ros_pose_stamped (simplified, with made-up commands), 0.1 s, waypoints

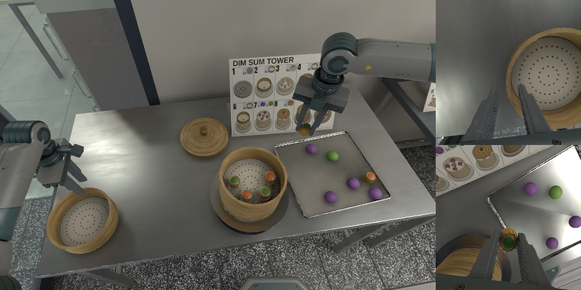R 590 -6 217, 0 0 -100, -44 -90 0, 30. L 464 700 96, 0 0 -100, -99 -16 0, 34. Base. Camera 122 256 802, 57 1 -82, 0 -100 -1
right_pose: {position: {x: 0.5902, y: -0.0064, z: 0.2169}, orientation: {x: 0.975, y: -0.224, z: 0.002, w: 0.000}}
right_gripper: {position: 0.0298}
left_pose: {position: {x: 0.4641, y: 0.7002, z: 0.0956}, orientation: {x: 0.761, y: -0.648, z: -0.001, w: 0.002}}
left_gripper: {position: 0.0342}
base: {forward: 0.0000, left: 0.0000, turn_left: 0.000}

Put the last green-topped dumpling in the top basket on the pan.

right_pose: {position: {x: 0.5660, y: 0.0345, z: 0.2324}, orientation: {x: 0.977, y: -0.213, z: -0.001, w: -0.001}}
right_gripper: {position: 0.0297}
left_pose: {position: {x: 0.4637, y: 0.7006, z: 0.0956}, orientation: {x: 0.761, y: -0.648, z: -0.001, w: 0.002}}
base: {forward: -0.0001, left: 0.0002, turn_left: 0.000}
